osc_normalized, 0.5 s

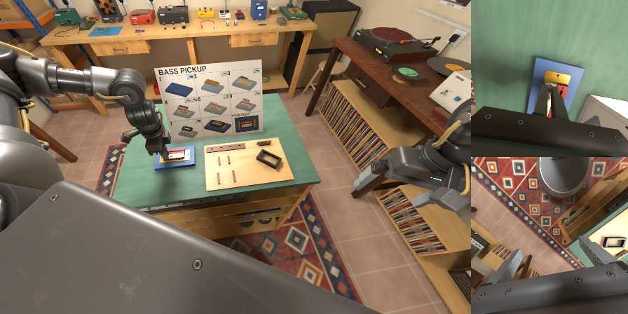R 390 -238 236, 0 0 -100, 0 100 0, 110. L 400 427 50, 0 0 -100, 87 49 0, 8. Base. Head 21 54. Camera 118 26 596, 55 21 -81, 35 -94 0

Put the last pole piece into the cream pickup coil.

[0.000, 0.000, 0.000, 0.000, 0.000, 0.000, -1.00, 0.000, 0.000, 0.000, 0.000, 0.000, 0.000, 0.58, 0.000, 0.000, 0.000, 0.000, 0.000]
